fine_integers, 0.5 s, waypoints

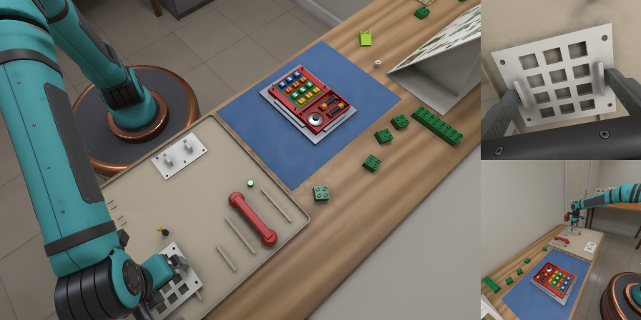R 691 -376 28, 2 7 -100, 27 96 7, 110. Camera 846 -274 646, -27 33 -91, 81 59 -3
69073,-37568,2758,4238,31024,1147,11000

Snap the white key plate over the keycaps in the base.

69078,-37576,2612,4237,31016,1139,8650
